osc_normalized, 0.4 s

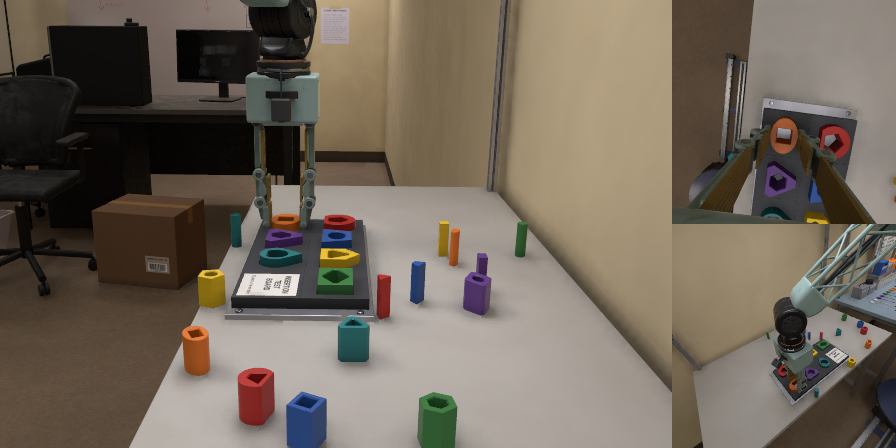R 779 431 50, 0 0 -100, 84 -54 0, 49. Base. Camera 246 -591 378, 51 81 -29, 85 -53 1

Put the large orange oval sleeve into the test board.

[0.000, 0.000, 0.018, 0.000, 0.000, 0.000, 0.27, 0.000, 0.000, 0.000]
